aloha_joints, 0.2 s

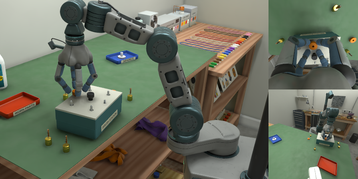R joints -36 26 15 65 1 100 157, 566 165 1175, 0 0 -100, -84 -54 0, 35, tips 0 -27 157, 27 0 157, 0 27 157, -27 0 158. Torso joints 595. Base. Camera 151 1064 1653, 21 -87 -44, -97 -26 5
[-0.631, 0.451, 0.264, 1.129, 0.011, 1.752, 2.740, 0.22, 0.000, -0.027, 0.157, 0.027, 0.000, 0.157, 0.000, 0.027, 0.157, -0.027, 0.000, 0.158, 0.595, 0.000, 0.000, 0.000]

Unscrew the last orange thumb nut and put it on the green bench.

[-0.634, 0.455, 0.260, 1.147, 0.008, 1.738, 2.737, 0.16, 0.000, -0.022, 0.157, 0.022, 0.000, 0.157, 0.000, 0.023, 0.157, -0.022, 0.000, 0.158, 0.595, 0.000, 0.000, 0.000]
